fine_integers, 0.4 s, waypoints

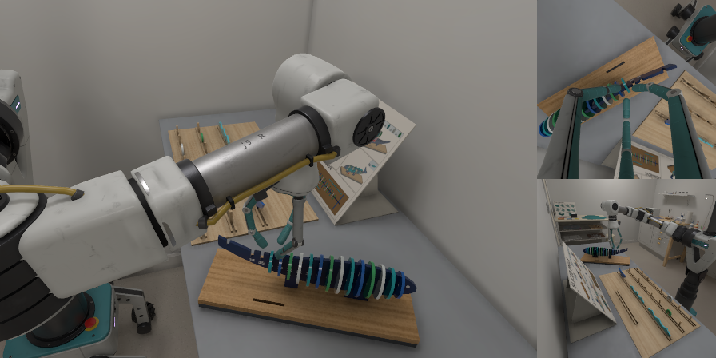R 553 -396 983, -8 5 -100, -5 100 5, 25, tips 0 -19 200, 16 10 200, -16 9 199. Base. Camera 386 -779 1429, 29 76 -59, 95 -32 5
55300,-39614,98344,813,-30615,-769,2479,0,-1914,19982,1638,955,19962,-1586,909,19950,0,0,0

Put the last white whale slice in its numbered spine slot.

53742,-34863,101344,812,-30617,-769,4565,0,-2919,19985,2531,1437,19960,-2576,1473,19955,-62,-13,1
